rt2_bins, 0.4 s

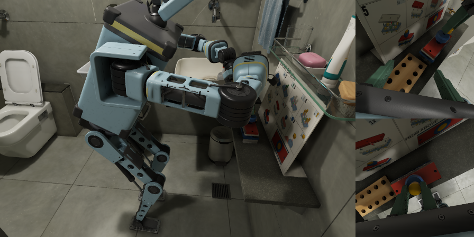R 521 -69 128, 20 -5 -98, -26 -97 0, 25. L 509 104 121, 40 -65 -65, -85 -53 0, 84. Base. Camera 282 -855 603, -8 82 -57, 100 10 1

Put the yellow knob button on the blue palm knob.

0 129 128 122 128 128 128 254 128 128 128 128 128 128 59 128 128 128
